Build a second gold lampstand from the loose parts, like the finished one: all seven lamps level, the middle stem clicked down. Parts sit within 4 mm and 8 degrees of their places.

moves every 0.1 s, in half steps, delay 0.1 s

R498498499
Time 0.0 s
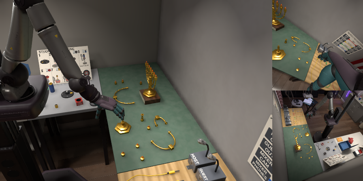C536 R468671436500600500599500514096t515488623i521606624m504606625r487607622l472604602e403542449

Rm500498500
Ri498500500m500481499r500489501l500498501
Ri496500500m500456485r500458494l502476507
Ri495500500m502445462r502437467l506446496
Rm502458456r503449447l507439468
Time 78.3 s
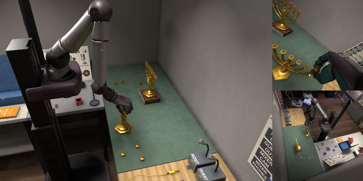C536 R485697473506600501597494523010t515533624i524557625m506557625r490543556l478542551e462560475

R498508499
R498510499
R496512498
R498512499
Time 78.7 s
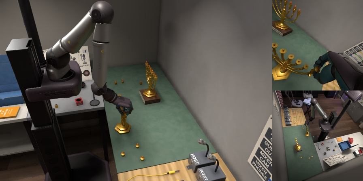C536 R485698473507600500597493523010t515533624i524557625m506557625r490543556l478542551e464562474

R498512499
R498512499
R497512501
R497512501
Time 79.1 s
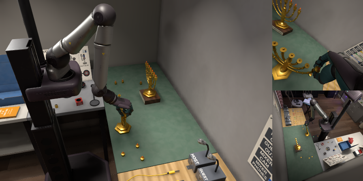C536 R485701473507600500597493523010t515533624i524557625m506557625r490543556l478542551e466564474

R498508499
hold
Rt499514496i498491497m500494498
hold
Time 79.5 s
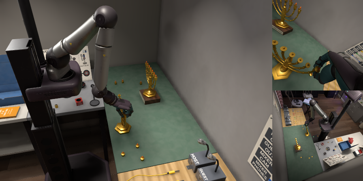C536 R485702473507600500597493523010t515533624i524557625m506558625r490543556l478542551e468566473

hold
Rt501507498i499496498m500496498
Rt501500500i500501500m500499500
Rt501498500i500503500m500502500
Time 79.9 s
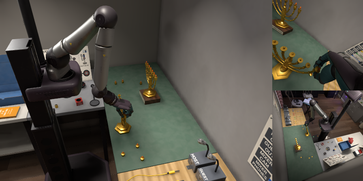C536 R485702472507600500597493523011t514532624i523557625m506558626r490543556l478542551e468566473

Rt501496500i500504500m500504500
Rt501490500i500513500m500513499r500499502l500499501
Rt501488500i500514500m500514499r500497503l500498505
Rt500494500i500510500m500510500r500498506l500499504
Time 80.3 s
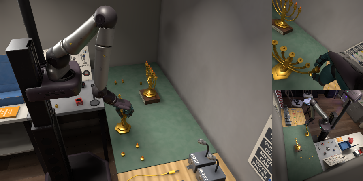C536 R485702472507600500597493523026t515525624i523566625m506566625r490542557l478541551e468566473

Ri500503500m500503500r500499504l501498504
Rl501499504
Rr500500502l501499504
R497496501r500500502
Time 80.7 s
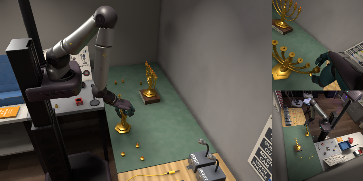C536 R485702472507600500597493523036t515521624i523572625m506573625r490540562l479539557e467566473

R497488501r500500502
R498482499r500500502
R500476496499498502500r500500502
R507482490499494502500r500500502
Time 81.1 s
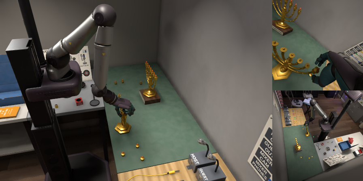C536 R485700473507600500597493523036t515521624i523572625m506573625r490540564l479539559e466565474

R516498486499488502500
R530528477499480502500
R541562469501472503500
R549588462500466504500
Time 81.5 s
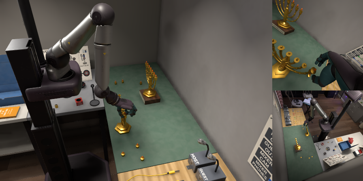C536 R488701470505600500595495531036t515521624i523572625m506573625r490540566l479539559e465564472

R551604459500464504500
R551610459498462504500
R547614461498462504500
R539606468498464504500
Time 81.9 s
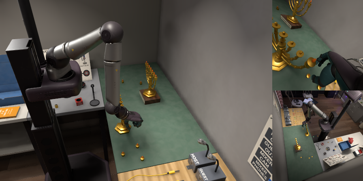C536 R497719463502600501586498550036t515521624i523572625m506573625r490540566l479539559e474580464

R529594474498466504500
R519574485497472501500
R509554491497480501500
R502534496498488499500
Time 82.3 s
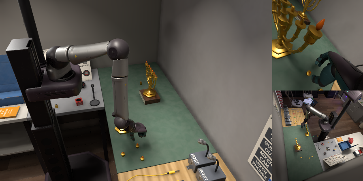C536 R502734459500600500575500566036t515521624i523572625m506573625r490540566l479539559e480597460

hold
R497506501500498500500
R499500502
hold
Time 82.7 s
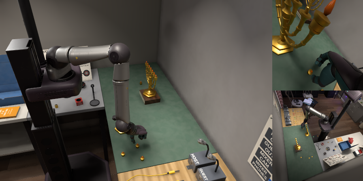C536 R502738459500600500573500569036t515521624i523572625m506573625r490540566l479539559e481601460

hold
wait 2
R498510499
R498522499
R500540500
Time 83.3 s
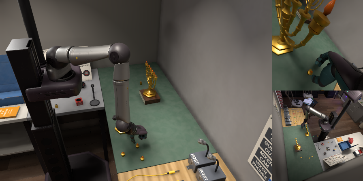C536 R502738459500600500573500569036t515521624i523572625m506573625r490540566l479539559e481602460

R499550502
R499554502
R497550501
R498538499
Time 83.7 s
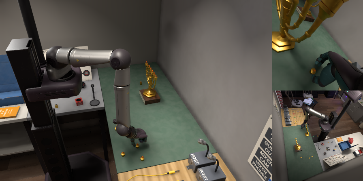C536 R503746459500600500573500569036t515521624i523572625m506573625r490540566l479539559e482609459

R498526499
hold
hold
hold
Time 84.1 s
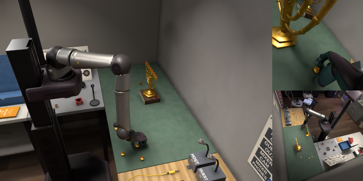C536 R503751459500600500573500569036t515521624i523572625m506573625r490540566l479539559e482614458

Rt500504500i500495500m500495500
hold
Rt500504500i500495500
Rt500504500i500495500m500495500
